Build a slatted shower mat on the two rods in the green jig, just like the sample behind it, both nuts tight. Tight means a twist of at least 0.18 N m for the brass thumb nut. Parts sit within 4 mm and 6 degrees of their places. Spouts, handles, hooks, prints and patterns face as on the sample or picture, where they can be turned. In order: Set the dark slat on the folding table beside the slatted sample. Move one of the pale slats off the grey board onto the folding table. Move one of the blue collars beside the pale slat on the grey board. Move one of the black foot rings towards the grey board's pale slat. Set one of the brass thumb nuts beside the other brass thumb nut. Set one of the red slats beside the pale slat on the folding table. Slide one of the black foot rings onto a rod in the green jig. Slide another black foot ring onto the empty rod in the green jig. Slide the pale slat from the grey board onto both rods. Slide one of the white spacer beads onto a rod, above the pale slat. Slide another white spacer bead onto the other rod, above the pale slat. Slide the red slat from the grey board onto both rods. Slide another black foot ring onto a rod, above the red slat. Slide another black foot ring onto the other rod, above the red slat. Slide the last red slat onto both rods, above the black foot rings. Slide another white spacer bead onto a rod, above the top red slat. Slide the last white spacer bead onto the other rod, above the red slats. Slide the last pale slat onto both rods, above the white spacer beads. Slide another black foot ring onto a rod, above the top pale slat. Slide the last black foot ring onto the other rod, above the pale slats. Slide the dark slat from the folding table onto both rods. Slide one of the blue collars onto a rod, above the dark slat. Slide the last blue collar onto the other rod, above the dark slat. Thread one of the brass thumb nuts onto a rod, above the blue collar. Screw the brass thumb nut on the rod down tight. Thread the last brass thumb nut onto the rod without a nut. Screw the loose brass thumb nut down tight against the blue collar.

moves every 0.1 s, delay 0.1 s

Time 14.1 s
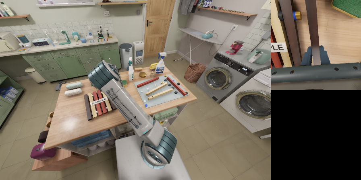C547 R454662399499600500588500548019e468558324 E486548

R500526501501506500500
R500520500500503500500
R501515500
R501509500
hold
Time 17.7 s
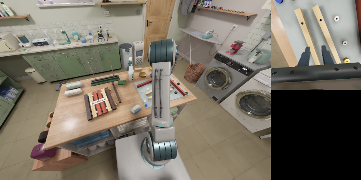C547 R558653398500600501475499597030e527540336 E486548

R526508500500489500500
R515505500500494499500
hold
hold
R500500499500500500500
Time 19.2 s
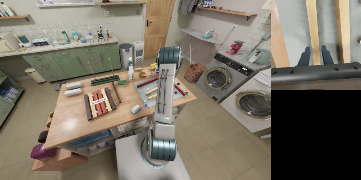C547 R571670399501600501458499591030e538550346 E486548

hold
R500500500
hold
R500500500500500501480
hold
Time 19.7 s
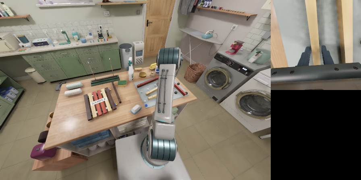C547 R571673399501600501458499591030e538551346 E486548

R500500500500500500500
hold
R499493500
R500482500500499500500
R498472500500495500500
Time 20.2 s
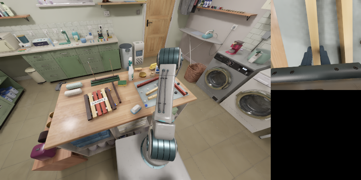C547 R571673399500600501458499591019e538551346 E486548

R493466500500488500500
R481471502500484500500
R463482505500483500500
R450493507500483500500
R445498507500482500500
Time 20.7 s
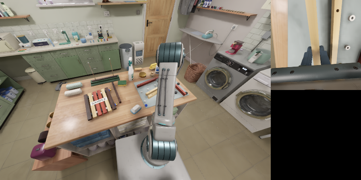C547 R565659399500600501443499582019e533543339 E486548

R446500507500482500500
R445501507500482500500
R445501508500482500500
R445501507500482501500
R446500507500482501500
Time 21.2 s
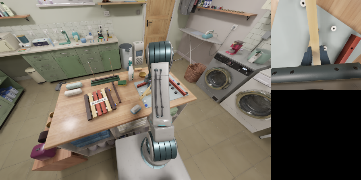C547 R533659404500600501417500556019e522542338 E486548

R446500507500482500500
R445501507500482500500
R445501508500483500500
R446502508500483500500
R446504507500483500500
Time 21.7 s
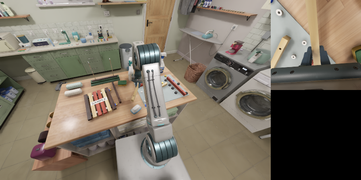C547 R504659408500600501403500526019e511545339 E486548

R455509506500483501500
R470518504500483501500
R485524502500486500500
R495524501500491500500
R499521500500495500500
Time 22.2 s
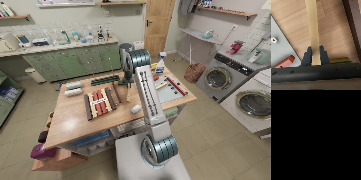C547 R484667411500600501400500496019e503553344 E486548

R501518500
R501512500
hold
hold
hold
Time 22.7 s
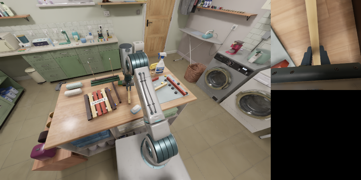C547 R484675411500600501400500491019e502558347 E486548

hold
R500500500500500500515
hold
hold
hold
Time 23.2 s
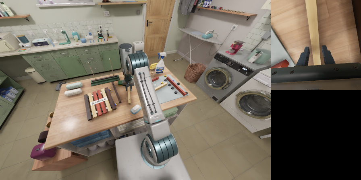C547 R484674411500600501400500491034e502558347 E486548

R500498500
R500490500
R501480498
R508473491500501500500
R517472482500503500500
R526479472500505500500
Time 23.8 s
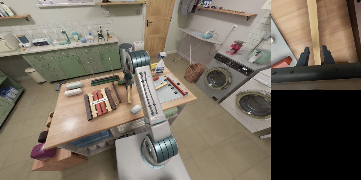C547 R485667409500600501400500492034e504553344 E486548

R532488465500506500500
R534494463500506500500
R535494462499506500500
R535495462499505500500
R535497462500505500500
